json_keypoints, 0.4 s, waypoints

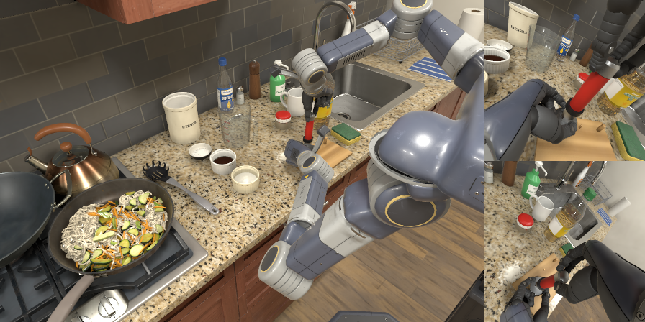R 504 -97 200, 0 0 -100, 38 -92 0, 18, tips 16 29 124, 24 61 125, 6 63 126, -10 43 56, -22 41 51. L 504 -93 79, 23 -84 -49, -97 -26 -1, 16, tips 18 -25 125, 17 -69 125, 6 -43 73, -10 -40 65, -22 -39 59. Base. Camera -38 622 759, 60 -48 -64, -66 -75 -4
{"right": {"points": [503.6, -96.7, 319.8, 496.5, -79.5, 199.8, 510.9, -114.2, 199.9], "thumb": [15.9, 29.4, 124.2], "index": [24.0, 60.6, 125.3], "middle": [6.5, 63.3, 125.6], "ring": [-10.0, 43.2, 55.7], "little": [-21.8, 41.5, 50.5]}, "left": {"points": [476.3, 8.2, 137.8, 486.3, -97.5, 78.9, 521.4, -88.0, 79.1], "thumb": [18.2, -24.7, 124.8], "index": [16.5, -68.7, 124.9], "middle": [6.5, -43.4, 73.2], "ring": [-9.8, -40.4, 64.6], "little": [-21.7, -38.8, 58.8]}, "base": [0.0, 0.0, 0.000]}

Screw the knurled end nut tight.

{"right": {"points": [503.6, -97.4, 320.3, 482.2, -85.9, 200.3, 525.0, -109.5, 200.3], "thumb": [15.2, 23.0, 124.3], "index": [24.3, 67.9, 125.4], "middle": [6.4, 69.2, 125.6], "ring": [-10.1, 42.4, 57.6], "little": [-21.5, 41.0, 52.0]}, "left": {"points": [476.8, 8.1, 134.3, 486.6, -97.1, 74.5, 521.7, -87.5, 74.5], "thumb": [14.9, -25.4, 124.5], "index": [15.4, -70.4, 125.2], "middle": [6.5, -43.4, 72.5], "ring": [-9.9, -40.3, 64.1], "little": [-21.4, -38.8, 58.9]}, "base": [-0.1, -0.1, 0.000]}
